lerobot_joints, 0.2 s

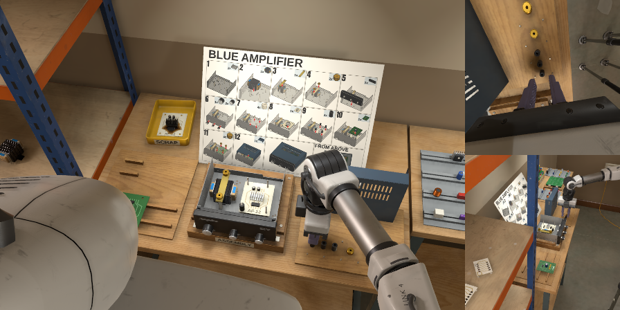R joints 90 99 -98 120 -86 79 -61, 603 -215 67, 1 0 -100, -100 -1 -1, 26. Torso joints 677. Base. Camera 75 -190 961, 61 17 -77, 21 -98 -4
{"j1.pos": 89.9, "j2.pos": 98.6, "j3.pos": -97.6, "j4.pos": 119.9, "j5.pos": -86.3, "j6.pos": 78.8, "j7.pos": -61.5, "grip.pos": 24, "t1.pos": 676.7, "forward.pos": 0.0, "left.pos": 0.0, "turn_left.pos": 0.0}

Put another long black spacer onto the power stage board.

{"j1.pos": 89.6, "j2.pos": 97.6, "j3.pos": -99.2, "j4.pos": 119.6, "j5.pos": -87.8, "j6.pos": 78.0, "j7.pos": -61.4, "grip.pos": 24, "t1.pos": 676.6, "forward.pos": 0.0, "left.pos": 0.0, "turn_left.pos": 0.0}
